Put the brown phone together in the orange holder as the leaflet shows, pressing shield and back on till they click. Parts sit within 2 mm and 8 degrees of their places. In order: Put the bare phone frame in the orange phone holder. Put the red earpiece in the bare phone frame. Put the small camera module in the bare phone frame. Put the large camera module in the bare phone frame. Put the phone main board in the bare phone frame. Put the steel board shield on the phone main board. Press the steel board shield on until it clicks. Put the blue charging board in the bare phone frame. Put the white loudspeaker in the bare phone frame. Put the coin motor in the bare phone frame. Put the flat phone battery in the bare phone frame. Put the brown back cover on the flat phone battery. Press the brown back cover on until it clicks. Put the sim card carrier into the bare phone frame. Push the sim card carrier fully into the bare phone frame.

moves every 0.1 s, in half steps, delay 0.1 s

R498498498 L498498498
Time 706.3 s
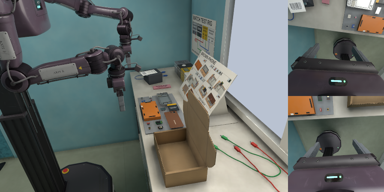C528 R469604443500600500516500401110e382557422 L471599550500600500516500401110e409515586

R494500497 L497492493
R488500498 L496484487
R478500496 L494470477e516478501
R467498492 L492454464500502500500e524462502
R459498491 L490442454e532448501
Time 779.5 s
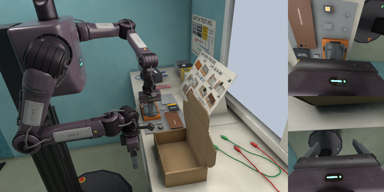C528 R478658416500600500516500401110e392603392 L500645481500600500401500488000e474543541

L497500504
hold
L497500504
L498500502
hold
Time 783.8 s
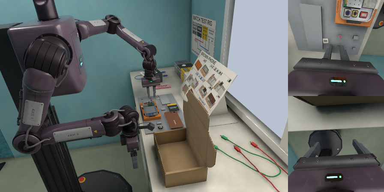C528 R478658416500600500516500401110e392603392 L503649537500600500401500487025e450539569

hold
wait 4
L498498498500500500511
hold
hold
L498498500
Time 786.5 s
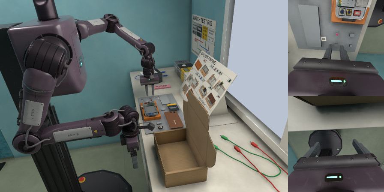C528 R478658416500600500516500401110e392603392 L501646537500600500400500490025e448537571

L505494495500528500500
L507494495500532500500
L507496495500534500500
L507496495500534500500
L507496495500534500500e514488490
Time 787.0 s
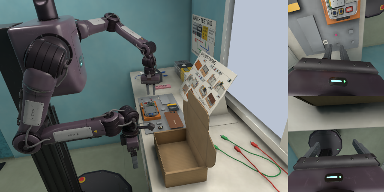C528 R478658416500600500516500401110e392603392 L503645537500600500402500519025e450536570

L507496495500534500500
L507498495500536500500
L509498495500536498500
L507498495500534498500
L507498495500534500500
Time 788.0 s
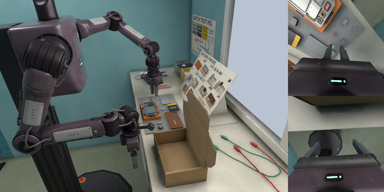C528 R478658416500600500516500401110e392603392 L508645535500600500436500577025e454534566

L507500495500534500500
L507500495500534500500
L507502495500534500500e510506492
L507504495500530500500
L505506497500526498500e505512495
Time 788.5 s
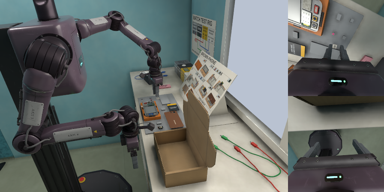C528 R478658416500600500516500401110e392603392 L510645534500600499464500593025e457533564

L502512498500516498500
L498516498500508500500
L500512498
L498508498
hold
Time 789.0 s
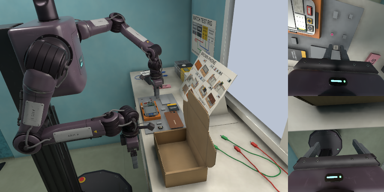C528 R478658416500600500516500401110e392604393 L511649534500600499475501597025e458536563

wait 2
L498500500
L498504500
L498506498
L498506498
L498504498
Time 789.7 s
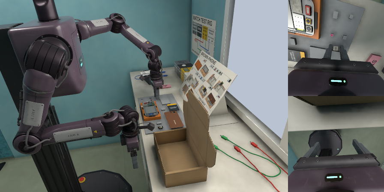C528 R478658416500600500516500401110e392604393 L511650534500600500475500597025e458537563

hold
L498500498
hold
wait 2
L498498500502500500488
hold
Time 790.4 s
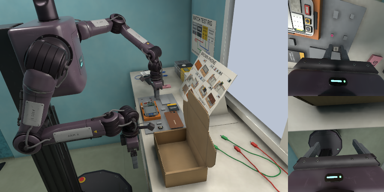C528 R478658416500600500516500401110e392604393 L511651533500600500475500597025e458537563

L498498498
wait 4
L498498500500500500497
hold
hold
hold
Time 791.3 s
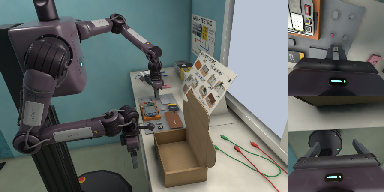C528 R478658416500600500516500401110e392604393 L511651534500600500475500597015e459537563

L498492498
L498482498
L498464498
L498450489500502500500
L493456458500504500500
L488470427500504500500
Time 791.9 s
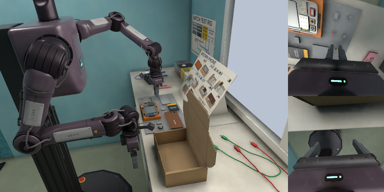C528 R478658416500600500516500401110e392604393 L511644533500600500476500597015e457534564

L485486408500506500500
L487496400500508500500
L485500400500508500500e543500451
L485498400500506500500e541502450
L486498402500506500500e540508444
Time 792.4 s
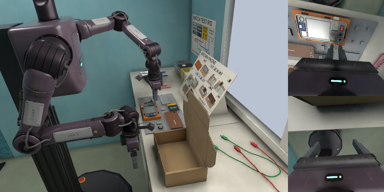C528 R478658416500600500516500401110e392603392 L508641508500600500482500598015e465533556

L484500406500506500500
L486502416500506500500
L488506431500506500500
L493514458
L497520483
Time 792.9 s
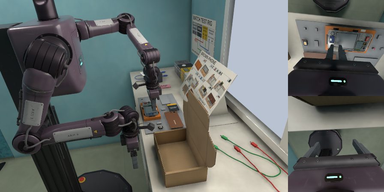C528 R478658416500600500516500401110e392603392 L504641484500600500487500599015e474536541

L499516496
L498508500
hold
hold
hold
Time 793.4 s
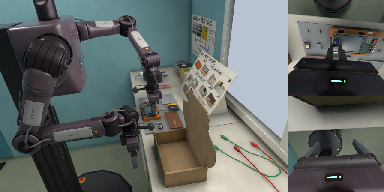C528 R478658416500600500516500401110e392603392 L504645482500600500488500599015e475538539

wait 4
L496498501
hold
hold
hold
L498500500500502500506
hold
L498498500
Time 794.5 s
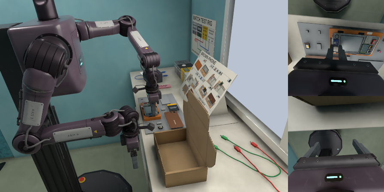C528 R478658416500600500516500401110e392603392 L504645482500600500488500599015e475538539

hold
hold
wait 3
L498496500
L500494500
L504494501
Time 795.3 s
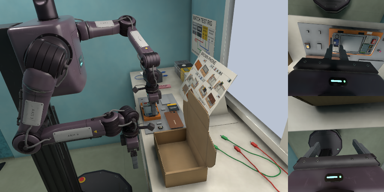C528 R478658416500600500516500401110e392603392 L504644482500600500488500599021e475538539

L508496503
hold
hold
hold
L498500500500498500479
hold
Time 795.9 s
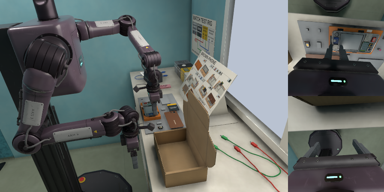C528 R478658416500600500516500401110e392603392 L505644483500600500488500599021e475538539

hold
hold
hold
L498498500
hold
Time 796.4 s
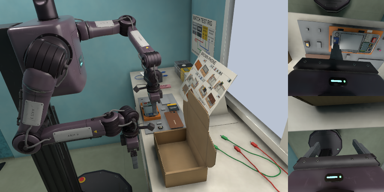C528 R478658416500600500516500401110e392603392 L505644482500600500487500599000e475538539

hold
L498500500
L498504500
L498506500
L498506500
hold
L498504500
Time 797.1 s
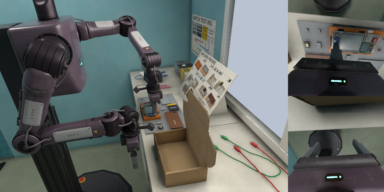C528 R478658416500600500516500401110e392603392 L505645482500600500488500599000e475538539

hold
hold
L498498500
L498494502
L496494501
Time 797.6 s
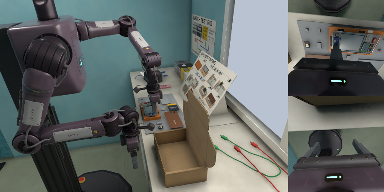C528 R478658416500600500516500401110e392603392 L505645482500600500488500599000e475538539

L494496499
hold
L498502500
L498504500
hold
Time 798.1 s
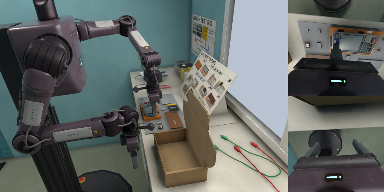C528 R478658416500600500516500401110e392603392 L505644482500600500487500599000e475538539

L498500500
hold
hold
L500500500
hold
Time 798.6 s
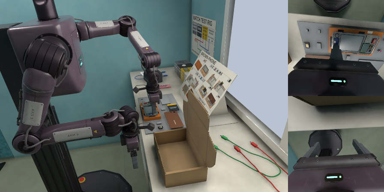C528 R478658416500600500516500401110e392603392 L505645482500600500487500599000e475538539

hold
L500500500
hold
hold
L500500502
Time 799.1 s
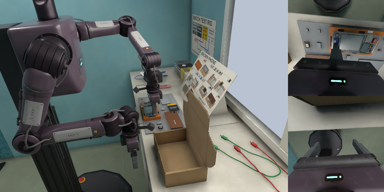C528 R478658416500600500516500401110e392603392 L505645482500600500488500599000e475538539

L500500502
L498502500
hold
hold
L498494500
L498486502
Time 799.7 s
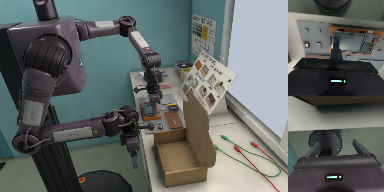C528 R478658416500600500516500401110e392603392 L505645482500600500487500599000e475539539

L499478508500492500500
L497476518500482500510
L496484526500474500506
L497492532500468500507
L496498536500466500500
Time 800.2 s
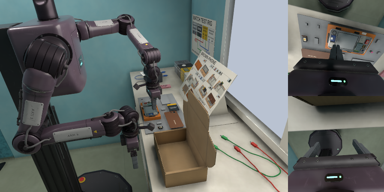C528 R478658416500600500516500401110e392603392 L505641487500600500472500596008e473537543

L496498536500464500500e485498526
L496498536500464500500
L496498536500464498506
L494500535500464500500
L496500536500464500503
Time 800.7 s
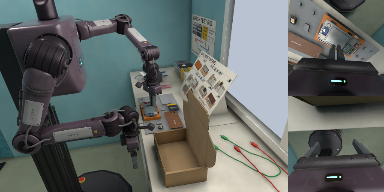C528 R478658416500600500516500401110e392603392 L504640497500600500441500581006e469537551

L496500534500464500500
L496498534500466500500
L496498536500466500500
L496498536500464500503
L496500534500464500500
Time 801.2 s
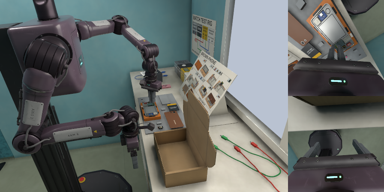C528 R478658416500600500516500401110e392603392 L503641507500600500417500556012e463539558

L496500534502464500500
L496498536502464500500
L496498536500464500503
L496498534500464500500e483498515
L496498534500466500503
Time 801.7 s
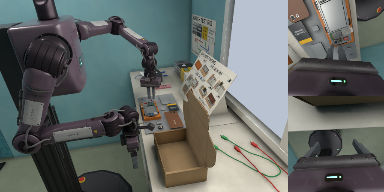C528 R478658416500600500516500401110e392603392 L503641517500600500403500524015e457540564

L496500534500466498500
L497502532500466500500
L497508530500468500500
L496516526500474500500
L498524514500484500500
